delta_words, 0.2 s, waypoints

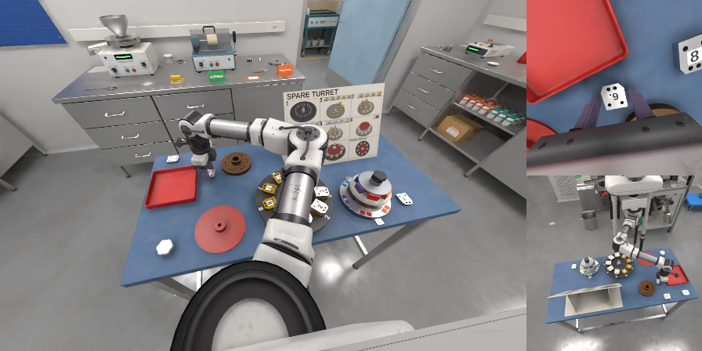R -221 534 486, 0 100 0, 2 0 100, 50. Base. Head -9 49. Camera 552, 0 75 66, 100 0 0

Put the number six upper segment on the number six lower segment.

R left 1 down 2 close 22 B500500500
